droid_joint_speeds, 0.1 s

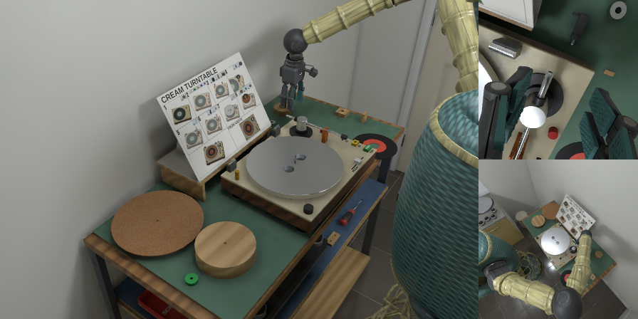R joints 135 43 28 102 -61 -60 29, 742 -353 208, 1 0 -100, 8 -100 0, 63. Torso joints 718. Base. Camera 0 925 1042, 49 -63 -60, -80 -61 -1

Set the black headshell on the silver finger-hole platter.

[-0.31, -0.07, 0.09, -0.38, 0.02, 0.06, -0.48, 0.63, 0.005, 0.000, 0.000, 0.00]
